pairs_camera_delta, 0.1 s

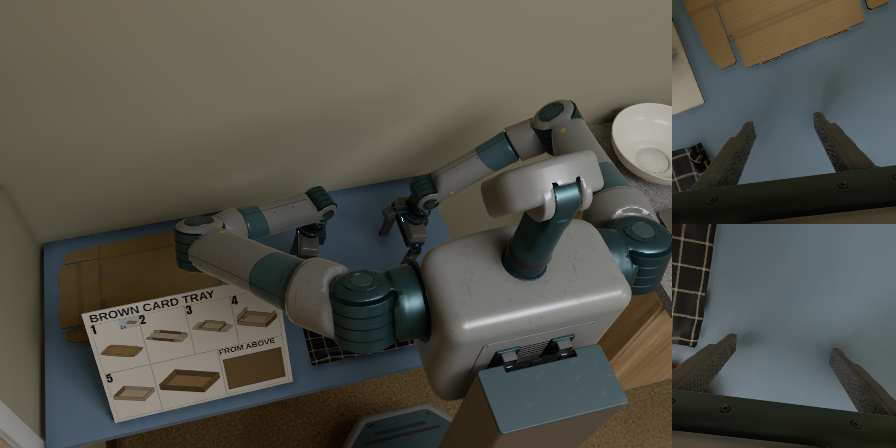R 151 78 1811, -27 60 75, -25 -80 55, 128. L -107 109 1767, -25 60 76, -5 -79 61, 80. Base. Camera 1550, 4 -57 -82

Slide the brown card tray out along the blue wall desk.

R: position x=+2 y=-2 z=-1 rotation rx=-0.2 ry=-1.0 rz=+0.7 grip=+1 | L: position x=-19 y=-17 z=-2 rotation rx=-1.8 ry=+7.3 rz=+6.8 | base forward=+0 left=+0 turn_left=+0.0
